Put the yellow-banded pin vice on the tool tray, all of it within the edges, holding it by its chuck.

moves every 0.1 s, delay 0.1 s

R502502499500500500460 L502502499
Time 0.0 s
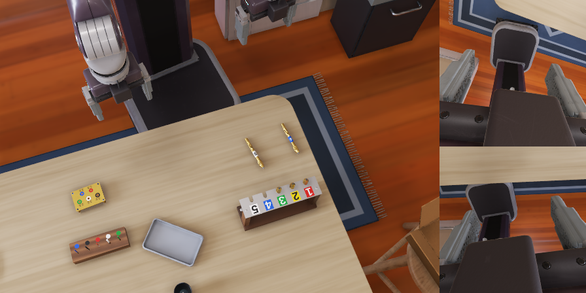C567 R450733372500600500411500455094e437636418 L521724411500600499411500455094e515635464

R508503498499498499460 L504500498
R518506498497496497460 L507500499
R532510498494493494468 L514501500
R544514498492491492500 L521501501
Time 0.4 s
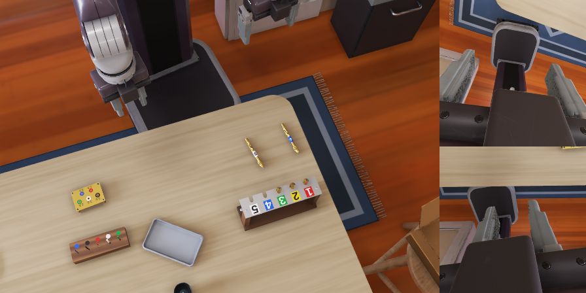C567 R457736372504600496413502450022e439637419 L524724411500600499411500455094e516635465

R552516499490490491500 L527501503
R553517498490491491500 L531501505
R553517497489492491500 L532501507
R553517495488494490500 L532500508
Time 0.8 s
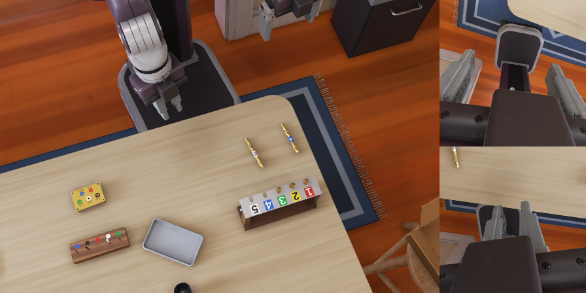C567 R478743372517597483421503439022e447640418 L536724414500600499411499455094e521635466

R553517494487496490500 L529500508
R553518493486497491500 L526501508
R553517492485499491500 L521501506
R551516490484501490500 L515501504
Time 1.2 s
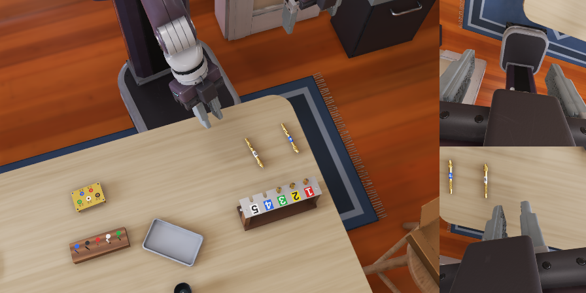C567 R499751370530589466424501435022e458646416 L547724418500600499411499455094e525635467

R548515489483503491500 L508501501
R544513489483504491500
R538513488484506491500 L501500498
R533513487484506491500
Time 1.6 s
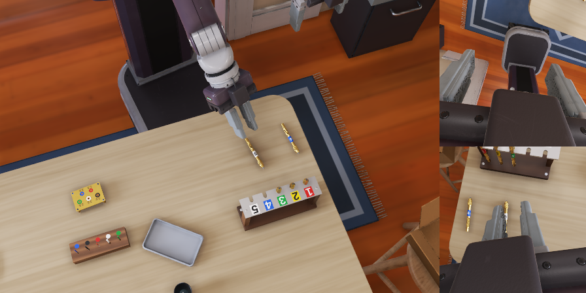C567 R517756366537574445420496440022e471657416 L548724419500600499411500455094e525635468

R530513486484507491500
R527512485485507491500
R523512485485507491500
R520510484485508492500
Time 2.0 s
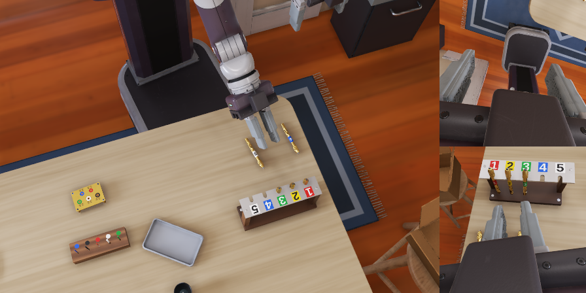C567 R529762359539553424413494451022e482670417 L549724419500600499411500455094e525635468

R517510484485508491500
R516510483485508491500
R513510483485508491500
R511509483486507491500
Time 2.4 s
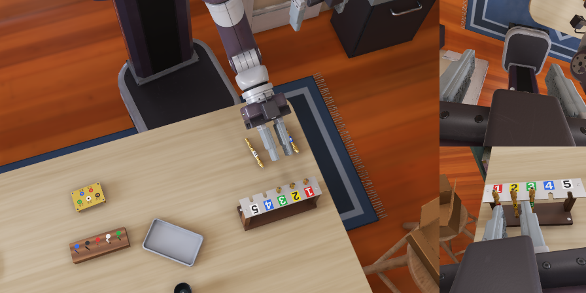C567 R534765353535534413408495461022e490687417 L549724419500600499411500455094e525635468

R508508485488506491500
R505507488491504493500
R503505492494502496500
hold
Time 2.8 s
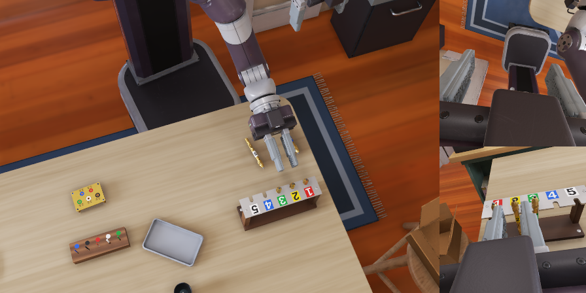C567 R537767349532518407405499468022e492699417 L549724419500600499411500455094e525635468

hold
hold
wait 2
R501504497 L501501496
R501505496 L501501495
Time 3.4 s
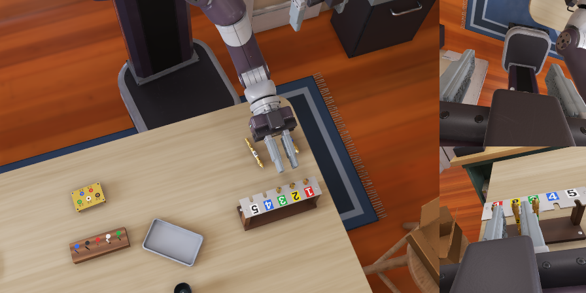C567 R537767349532517407405500467022e492699417 L549724419500600499411500455094e525635468

hold
hold
hold
R503504494
R504506489
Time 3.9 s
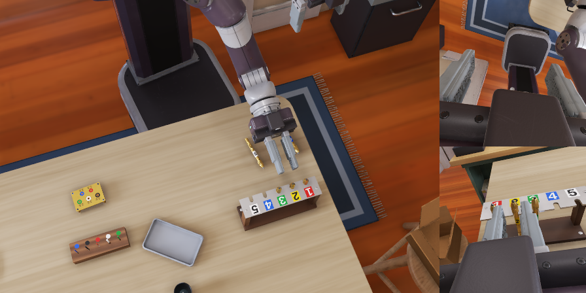C567 R537767348532517407405500467022e492700416 L549724418500600499411500455094e525636467

R506507483 L501501497
R507507479500500499500
R506506482
R505505488
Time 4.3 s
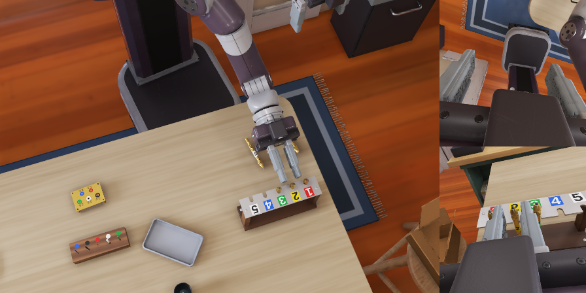C567 R539769342532517407405500468022e490705414 L549724418500600499411500455094e525636467

R504503493
hold
hold
hold
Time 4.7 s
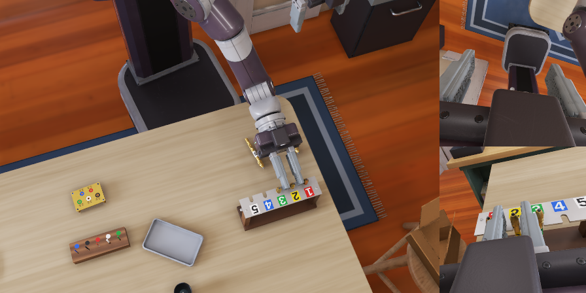C567 R540769340532517407405500468022e490706413 L549724418500600499411500455094e525636467

R501503497501501500478
hold
R502502498500500500500
hold
R501502499
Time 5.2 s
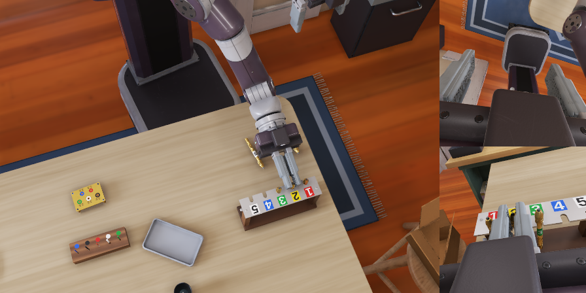C567 R539769340532517407405500468010e490706413 L549724418500600499411500455094e525636467

R500500501
R499499505
R497499510
R497500511
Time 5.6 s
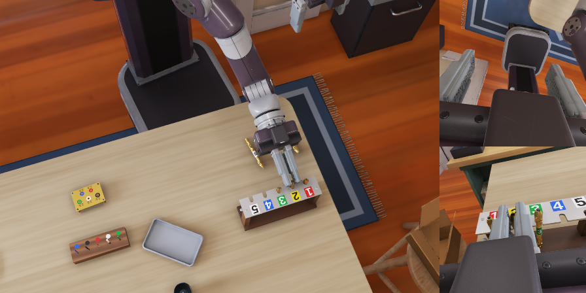C567 R539768342532517407405500468010e491703414 L549724418500600499411500455094e525636467

R498501508
R500502504
R501503500
hold
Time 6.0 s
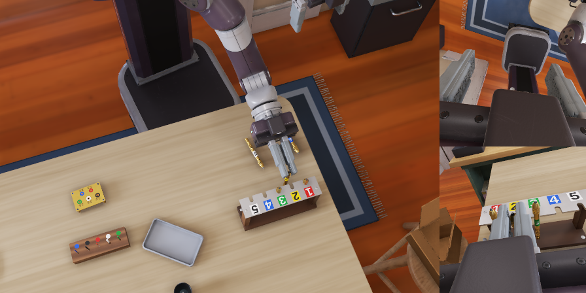C567 R537767346532517407405500468010e491701416 L549724418500600499411500455094e525636467

hold
hold
R499500499502499503500
R497497501504498507500
R493494500505496511500
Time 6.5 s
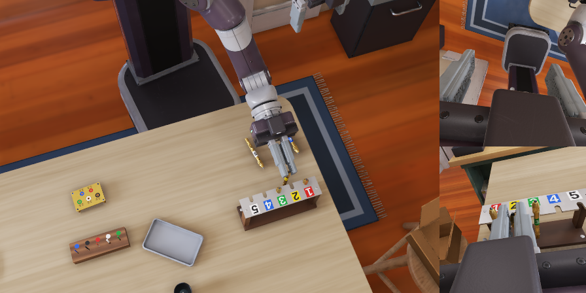C567 R537767346532520407406498467010e491697415 L549724418500600499411500455094e525636467

R489493499507495513500
R486493496509494514500
R484494493509493515500
R481496491510493514500
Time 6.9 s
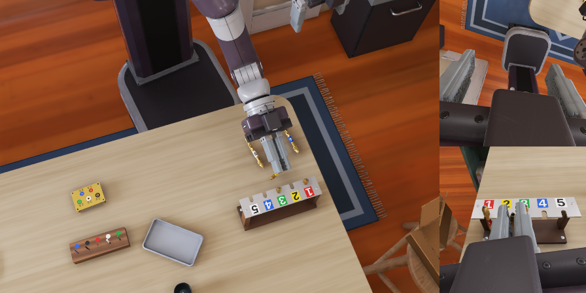C567 R531763347534535413411484458010e485683412 L549724418500600499411500455094e525636467

R478496488510492513500
R475497485510492513500
R474499482510492513500
R472501480511491513500
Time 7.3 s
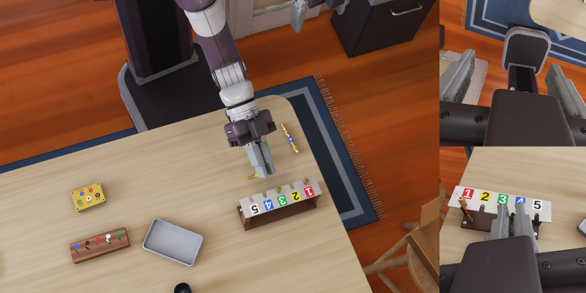C567 R521761342535553423420474445010e476673407 L549724418500600499411500455094e525636467

R470503477511491513500
R469504475510491512500
R469506474510491512500
R471508473510491512500
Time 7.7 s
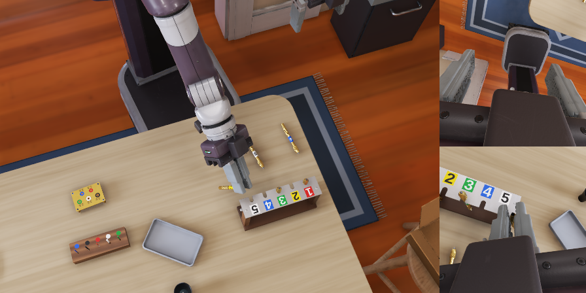C567 R508762333534570437434470431010e465670399 L549724418500600499411500455094e525636467

R473510473510491512500
R473513476509492512500
R473515478508493513500
R477518481507493514500
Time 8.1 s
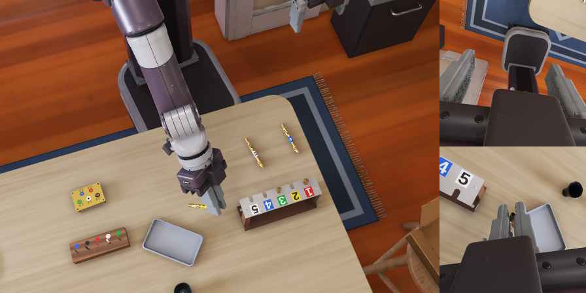C567 R495766323527584453450470419010e458675391 L549724418500600499411500455094e525636467

R481519481506494515500
R484521482505495517500
R487520484504497517500
R491520486503498518500
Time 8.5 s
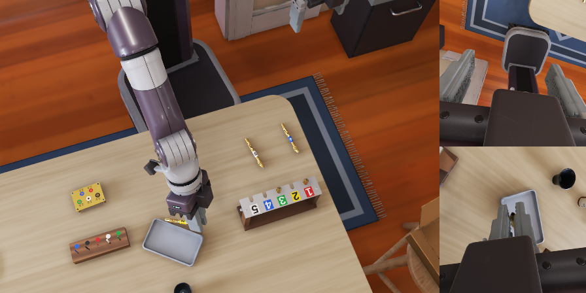C567 R486774317508593463466468412010e458688387 L549724418500600499411500455094e525636467

R495519488501499518500
R499516490500500516500 L501501498
R502512491500501512500
R503508492499501507500
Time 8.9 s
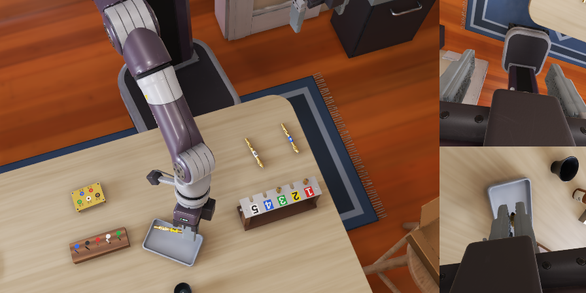C567 R483780315489593465474463411010e463702387 L549724418500600499411500455094e525636467

R504505492
R504503492500500501500
hold
hold
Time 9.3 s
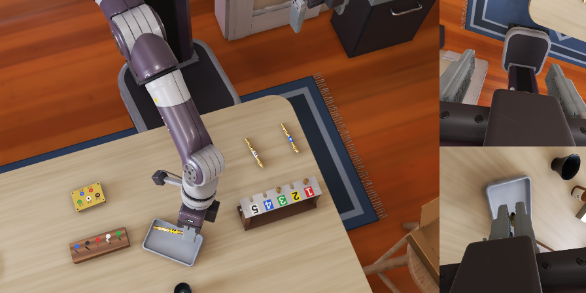C567 R483780315485592464475462411010e463704387 L549724418500600499411500455094e525636467

hold
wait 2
R503502493
hold
hold
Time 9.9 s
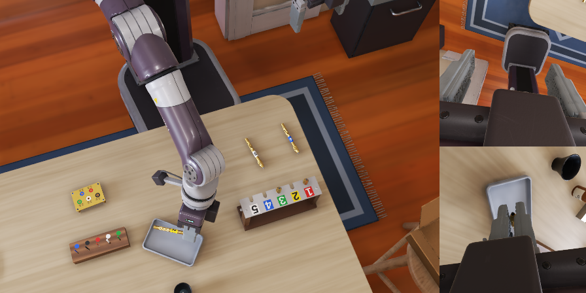C567 R483780315486592464475462411010e463703387 L549724418500600499411500455094e525636467

R503507491
R503513489
R503519485
R502522481499499500500
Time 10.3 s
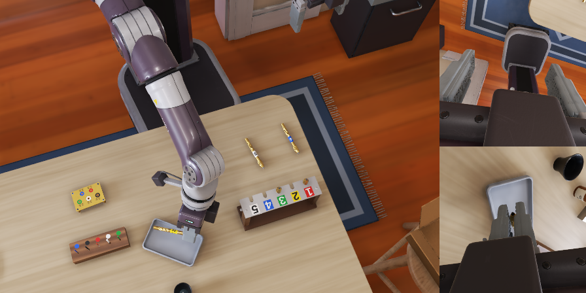C567 R483783315486592464475462411010e463709387 L549724418500600499411500455094e525636467

R501524482
R502516483497500499500
R501515489499501500500
R509508489503498500500
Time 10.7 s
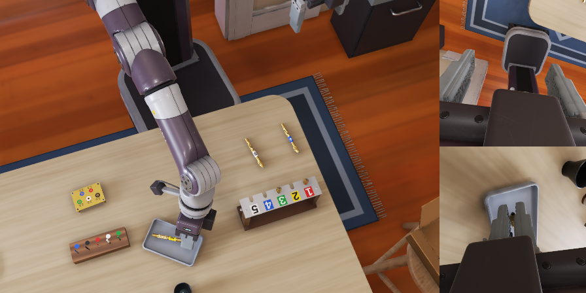C567 R481790312487592462475460412010e462716387 L549724418500600499411500455094e525636467

R501509488500500502500
R509503486502500500500
R503507488499501501500
R510502487501499499500
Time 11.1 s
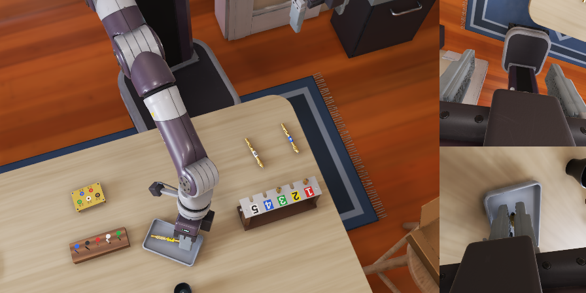C567 R482791313487593465476463410010e461720388 L549725418500600499411500455094e525636467

R503505487499500500500
R510501486501500500500
R502507488499501501500
R509502487502500500500
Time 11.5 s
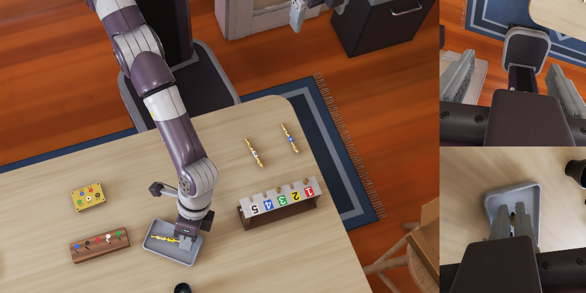C567 R482791313487592464476462411010e461719387 L549724418500600499411500455094e525636467

R502506488499501501500
R510502486501500500500
R503506488499500501500
R509503487502499500500
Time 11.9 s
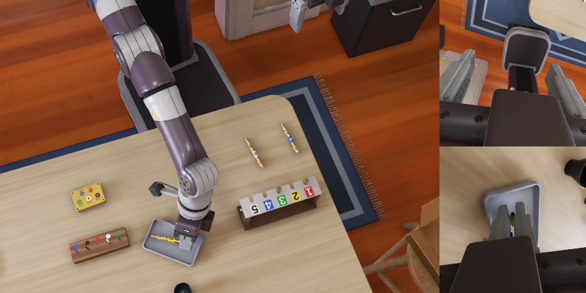C567 R482791313487593464476462411010e461719387 L549724418500600499411500455094e525636467

R502507488499500501500
R510502486501500500500
R503506488499501501500
R510502487502500499500
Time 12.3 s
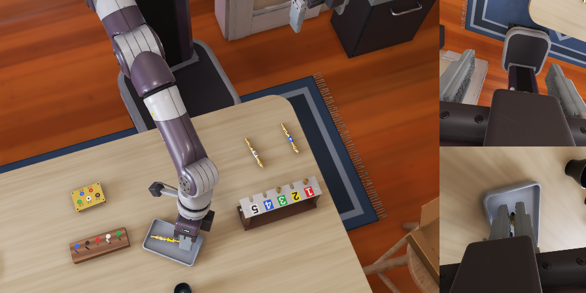C567 R482791313487593464476462410010e461719387 L549724418500600499411500455094e525636467

R502507487499500501500
R509502486501500500500
R503507488499501501500
R510502487501500499500
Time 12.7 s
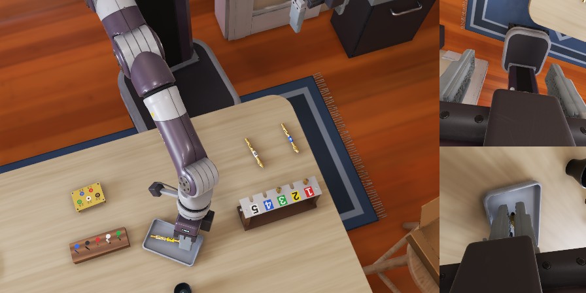C567 R482791313487593464476462411010e461719387 L549724418500600499411500455094e525636467

R502507488499500501500
R510501486502499500500
R502506487499501501500
R509501486501500500500
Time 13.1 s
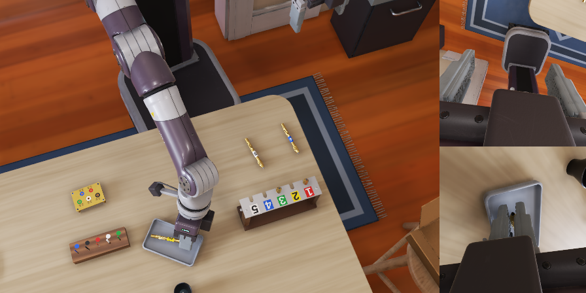C567 R482791313487593465477462410010e461719387 L549724418500600499411500455094e525636467

R503507488499501501500
R511502486501500499500 L501501498
R503509487499500501500 L501502498
R510504486501499500500e502480497 L501504498e491493518
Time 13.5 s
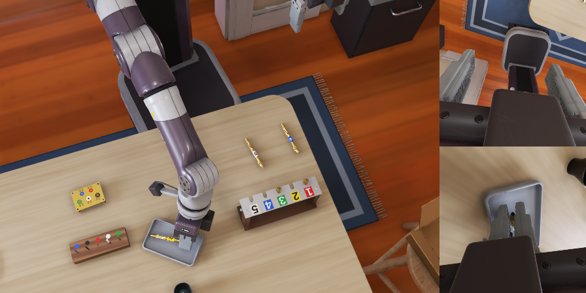C567 R481792313486592464476462411010e461720387 L549725418500600499411500455094e525636467

R503510487499501501500e501471497 L501505498e491495518
R510504485501500499500e502480497 L501504498e491495518
R503509486499501500500e501471496 L501503498
R510504486501500500500e502479497 Le491492518
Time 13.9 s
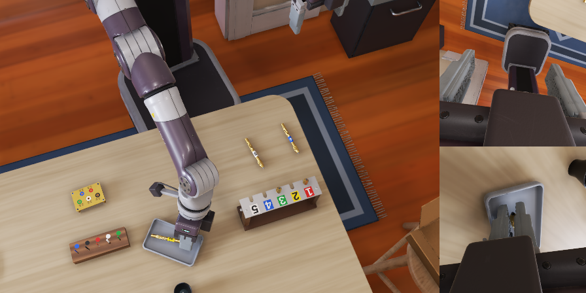C567 R482792313487593464476462411010e461721387 L549726418500600499411500455094e525637467

R503507487499500501500
R510503486501499500500
R502507488499501501500
R502503487498501501500 L501502498
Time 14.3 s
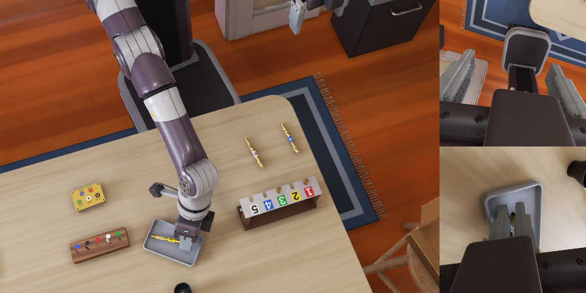C567 R481793313486592463476461411010e461720387 L549726418500600499411500455094e525637467

hold
hold
hold
hold
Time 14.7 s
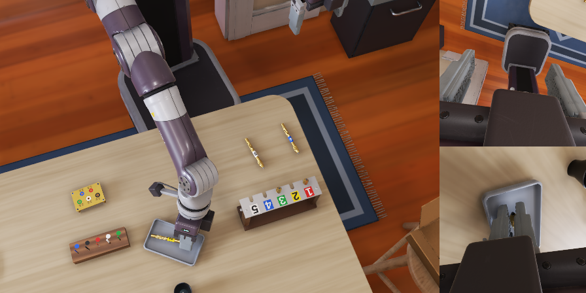C567 R481793313486592463476461411010e461717387 L549727418500600499411500455094e525637467

R505502487499500500510
R505500487
R505497490
R505490492500501501500
R506478495501501501500
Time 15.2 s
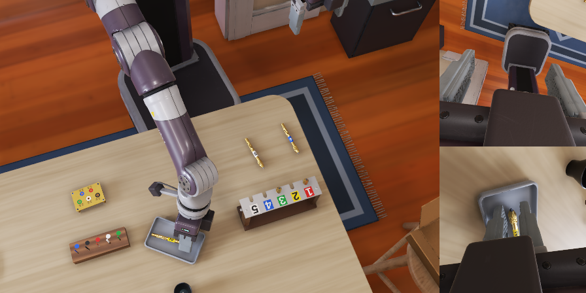C567 R481791313487592463476460411020e462713387 L549727418500600499411500455094e525637467

R505471499
R506467500
R505468500
R504476499
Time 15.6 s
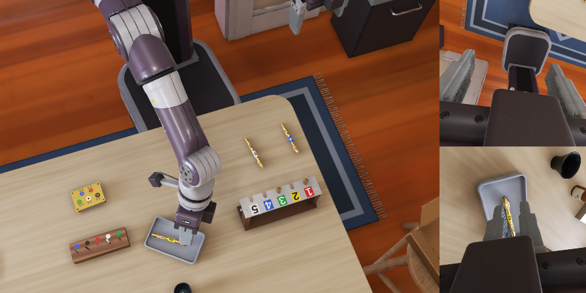C567 R482778315486592463476461411020e463697387 L549727419500600499411500455094e525637467

R504485497
R504494496
hold
hold
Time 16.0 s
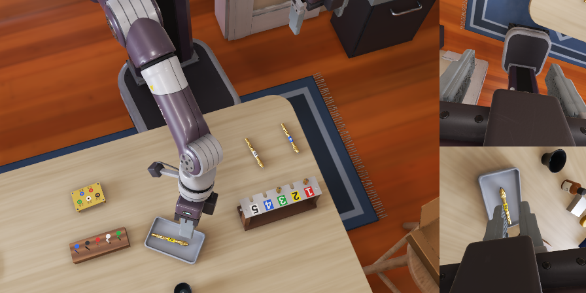C567 R482772316486592463476461411020e463693388 L549727418500600499411500455094e525637467

hold
hold
hold
hold
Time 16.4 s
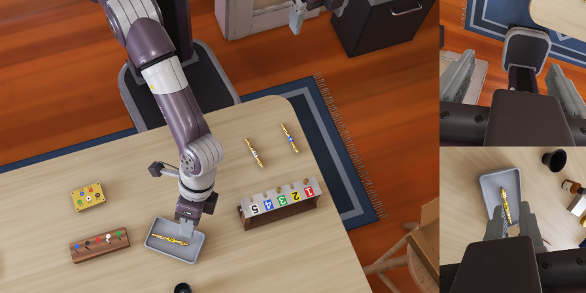C567 R482772316486592464476461411020e463693388 L549727418500600499411500455094e525637467

hold
hold
hold
hold
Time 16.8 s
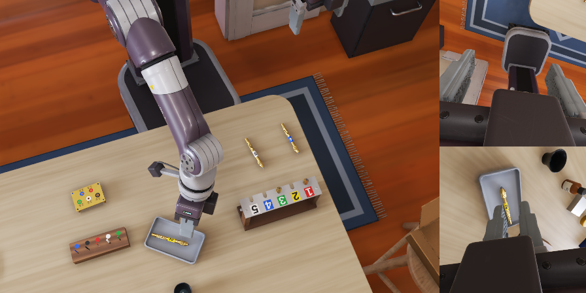C567 R482772316486592464476461411020e463693388 L549727418500600499411500455094e525637467

done
